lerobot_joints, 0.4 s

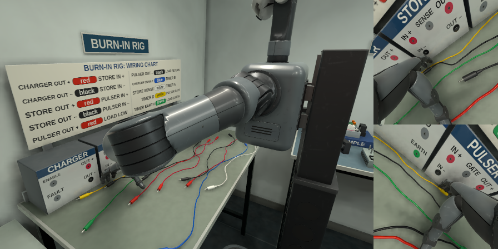R joints 31 68 -46 110 -137 61 -128, 509 -209 14, -9 -2 -100, 100 0 -9, 96, tips 17 -37 107, 32 130 106, 6 131 107, -20 131 104. L joints 29 81 -50 111 -132 51 -125, 493 278 15, -8 1 -100, -99 -8 8, 96, tips 17 36 107, 32 -130 107, 6 -131 107, -21 -131 104. Torso joints 671. Base. Camera -53 717 495, 49 -80 -33, -85 -52 0
{"right_j1.pos": 30.7, "right_j2.pos": 67.5, "right_j3.pos": -46.4, "right_j4.pos": 109.7, "right_j5.pos": -137.5, "right_j6.pos": 60.7, "right_j7.pos": -128.4, "right_grip.pos": 100, "right_thumb_x.pos": 16.6, "right_thumb_y.pos": -36.7, "right_thumb_z.pos": 106.6, "right_index_x.pos": 31.9, "right_index_y.pos": 130.3, "right_index_z.pos": 106.1, "right_middle_x.pos": 5.6, "right_middle_y.pos": 131.3, "right_middle_z.pos": 107.2, "right_ring_x.pos": -20.5, "right_ring_y.pos": 130.6, "right_ring_z.pos": 104.2, "left_j1.pos": 29.4, "left_j2.pos": 80.8, "left_j3.pos": -49.7, "left_j4.pos": 111.3, "left_j5.pos": -132.1, "left_j6.pos": 51.4, "left_j7.pos": -124.6, "left_grip.pos": 100, "left_thumb_x.pos": 16.8, "left_thumb_y.pos": 36.4, "left_thumb_z.pos": 107.0, "left_index_x.pos": 31.8, "left_index_y.pos": -130.0, "left_index_z.pos": 106.5, "left_middle_x.pos": 5.6, "left_middle_y.pos": -131.2, "left_middle_z.pos": 107.4, "left_ring_x.pos": -20.5, "left_ring_y.pos": -130.8, "left_ring_z.pos": 103.5, "t1.pos": 671.1, "forward.pos": 0.0, "left.pos": 0.0, "turn_left.pos": 0.0}

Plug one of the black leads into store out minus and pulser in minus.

{"right_j1.pos": 30.1, "right_j2.pos": 67.1, "right_j3.pos": -47.1, "right_j4.pos": 109.0, "right_j5.pos": -138.5, "right_j6.pos": 59.7, "right_j7.pos": -128.2, "right_grip.pos": 100, "right_thumb_x.pos": 16.7, "right_thumb_y.pos": -37.4, "right_thumb_z.pos": 106.7, "right_index_x.pos": 31.5, "right_index_y.pos": 130.3, "right_index_z.pos": 106.1, "right_middle_x.pos": 5.6, "right_middle_y.pos": 131.5, "right_middle_z.pos": 107.7, "right_ring_x.pos": -20.9, "right_ring_y.pos": 130.7, "right_ring_z.pos": 104.1, "left_j1.pos": 28.5, "left_j2.pos": 80.1, "left_j3.pos": -50.2, "left_j4.pos": 111.0, "left_j5.pos": -133.8, "left_j6.pos": 50.6, "left_j7.pos": -123.8, "left_grip.pos": 100, "left_thumb_x.pos": 16.8, "left_thumb_y.pos": 36.9, "left_thumb_z.pos": 106.7, "left_index_x.pos": 31.8, "left_index_y.pos": -130.0, "left_index_z.pos": 106.5, "left_middle_x.pos": 5.6, "left_middle_y.pos": -131.3, "left_middle_z.pos": 107.6, "left_ring_x.pos": -20.8, "left_ring_y.pos": -131.2, "left_ring_z.pos": 104.1, "t1.pos": 670.8, "forward.pos": -0.1, "left.pos": 0.0, "turn_left.pos": 0.0}
